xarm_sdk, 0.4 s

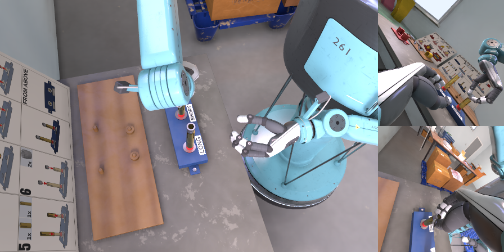R 463 -217 103, 0 -1 -100, -91 -41 0, 11, tips 15 33 124, 24 59 126, 6 60 125. L 399 -86 62, 43 -90 0, -90 -43 0, 31, tips 15 -24 125, 21 -70 125, 4 -70 125. Base. Camera 722 67 720, -32 -32 -89, -74 68 3
right.set_servo_cartesian([462.7, -217.2, 102.9, -179.9, -0.4, -65.7])
right.set_gripper_position(98)
right.move_thumb(14.8, 33.4, 124.4)
right.move_index(24.0, 59.3, 125.6)
right.move_middle(6.3, 59.7, 124.9)
left.set_servo_cartesian([399.4, -85.8, 62.0, 12.8, -89.9, 102.5])
left.set_gripper_position(271)
left.move_thumb(14.9, -24.1, 124.6)
left.move_index(20.9, -69.5, 125.3)
left.move_middle(3.8, -70.1, 125.3)
base.move(0.0, 0.0, 0.0)

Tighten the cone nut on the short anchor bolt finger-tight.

right.set_servo_cartesian([463.7, -217.8, 102.9, -179.7, -0.2, -97.4])
right.set_gripper_position(0)
right.move_thumb(15.8, 40.4, 122.5)
right.move_index(23.0, 53.3, 123.6)
right.move_middle(6.4, 55.7, 124.0)
left.set_gripper_position(269)
left.move_thumb(15.1, -24.0, 124.6)
left.move_index(20.9, -69.6, 125.3)
left.move_middle(3.8, -69.5, 125.5)
base.move(0.0, -0.1, 0.0)
